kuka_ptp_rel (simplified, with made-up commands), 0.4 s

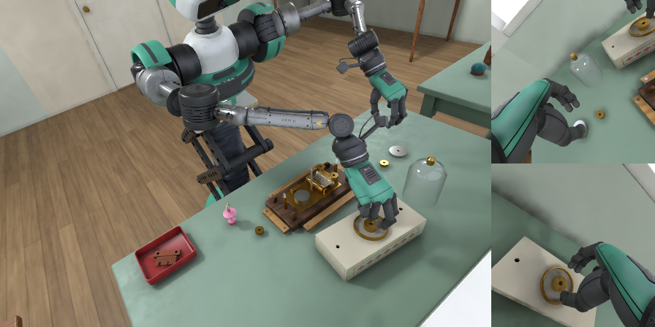R joints 100 2 -99 43 67 -61 57, 719 -10 109, 0 0 -100, 99 -12 0, 41, tips 15 19 124, 23 75 125, 6 75 125, -10 40 67, -21 39 60. L joints 128 66 -121 114 68 -57 56, 545 255 153, 1 0 -100, -100 0 -1, 30, tips 15 -25 124, 24 -69 126, 6 -69 125, -10 -40 66, -22 -39 59. Torso joints 219. Base. Camera 966 -426 674, -68 35 -64, 56 81 -16

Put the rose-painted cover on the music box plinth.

R: PTP_REL {A1 -2.95, A2 -0.89, A3 -0.45, A4 -1.74, A5 -1.84, A6 2.35, A7 0.76}
L: GRIP(29.7)
